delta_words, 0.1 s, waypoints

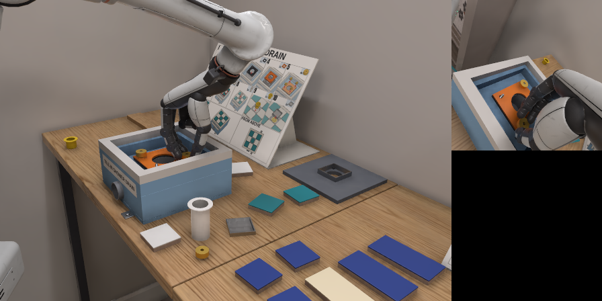R -82 393 870, 0 100 -1, -87 1 49, 16, tips 21 48 177, 33 85 178, 9 85 178, -14 57 92, -31 56 83. Base. Camera 492, 0 41 91, 100 -1 0

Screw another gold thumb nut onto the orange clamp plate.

R left 1 down 1 cw 18 close 16t501512497i499495499m500494498r500500495l501501495
